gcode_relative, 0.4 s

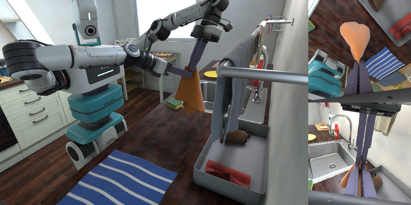R 530 104 1214, 53 73 -42, 81 -59 0, 7. L 540 118 1239, -24 -34 -91, 81 -58 0, 3. Base. Camera 823 -566 1444, -52 73 -44, 83 55 -6

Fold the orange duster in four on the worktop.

T1 G91 G1 X-3.8 Y-4.4 Z-12.0 A0.0 B0.0 C0.0 S8.7
T2 G91 G1 X0.0 Y0.0 Z0.0 A0.0 B0.0 C0.0 S3.8
